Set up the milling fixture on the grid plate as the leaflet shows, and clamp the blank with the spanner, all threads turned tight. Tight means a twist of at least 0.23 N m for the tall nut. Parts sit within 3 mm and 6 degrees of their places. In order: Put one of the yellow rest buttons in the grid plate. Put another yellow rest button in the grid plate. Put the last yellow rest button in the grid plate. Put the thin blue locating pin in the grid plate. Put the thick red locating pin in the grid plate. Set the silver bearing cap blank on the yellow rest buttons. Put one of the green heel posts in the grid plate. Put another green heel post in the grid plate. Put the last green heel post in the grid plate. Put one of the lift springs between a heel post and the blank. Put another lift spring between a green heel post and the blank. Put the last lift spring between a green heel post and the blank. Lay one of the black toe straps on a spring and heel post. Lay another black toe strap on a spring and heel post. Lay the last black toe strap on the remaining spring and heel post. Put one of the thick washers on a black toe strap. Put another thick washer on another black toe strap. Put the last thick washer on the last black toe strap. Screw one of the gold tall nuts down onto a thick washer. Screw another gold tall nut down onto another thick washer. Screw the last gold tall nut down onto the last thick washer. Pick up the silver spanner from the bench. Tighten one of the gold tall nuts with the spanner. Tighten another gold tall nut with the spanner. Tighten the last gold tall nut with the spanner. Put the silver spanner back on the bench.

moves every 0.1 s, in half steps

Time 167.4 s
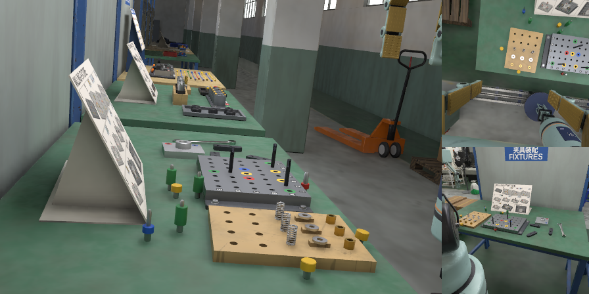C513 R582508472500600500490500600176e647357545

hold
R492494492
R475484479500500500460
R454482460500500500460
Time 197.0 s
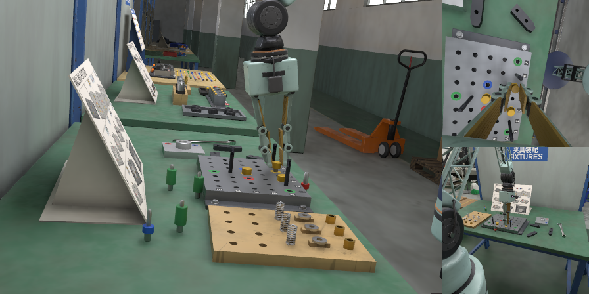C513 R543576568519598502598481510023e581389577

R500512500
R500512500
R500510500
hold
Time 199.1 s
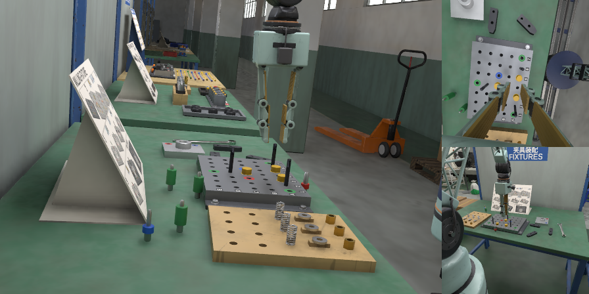C513 R538559560505600501599495510032e596376577

R445480411499500510500
R443490405498500508500
R443494403
R443496403
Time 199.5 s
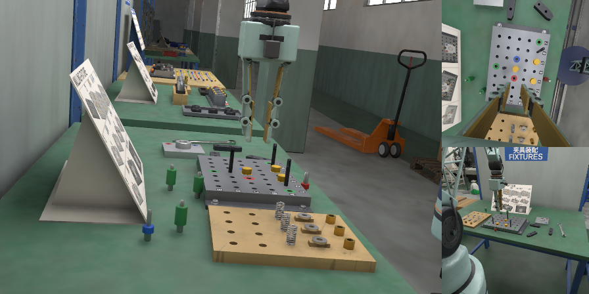C513 R528556542501600501599499510032e595379565

R443498405
R443500405
R443500405
R443500403
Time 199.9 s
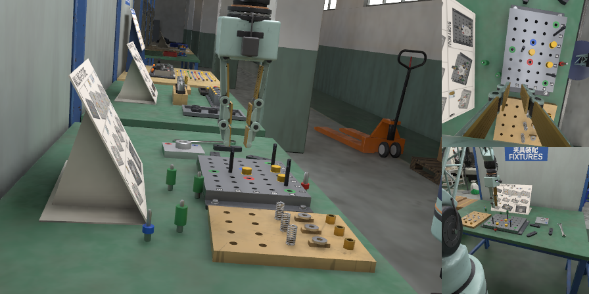C513 R514556519502600501599498510032e590388554

R443502403
R441504405
R441506405496500504500
R443506405
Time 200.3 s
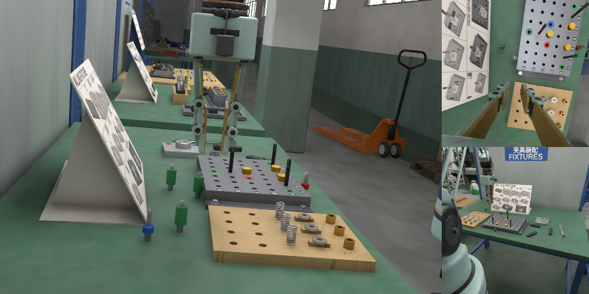C513 R503556501502600501599498510032e584399542

R443508403
R443512405
R443516405
R443522405
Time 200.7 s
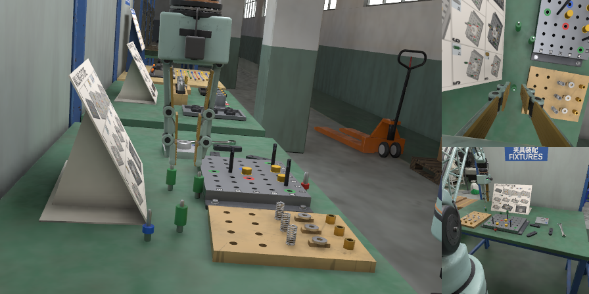C513 R490558480502600501599498510032e578415531

R445528409
R450540419
R458548434
R474550459
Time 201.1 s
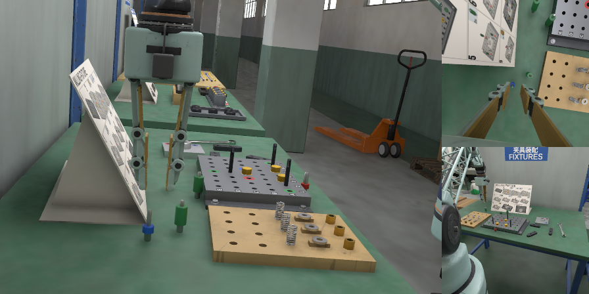C513 R479566462502600502599498510032e571436520

R489542483
R496522496
R498508500
hold
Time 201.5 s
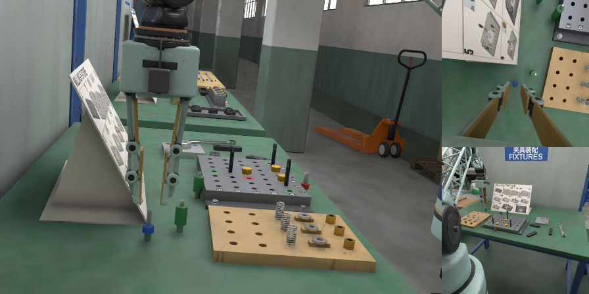C513 R479571460501600500600499510032e570440519

hold
hold
R500520500
R498540500
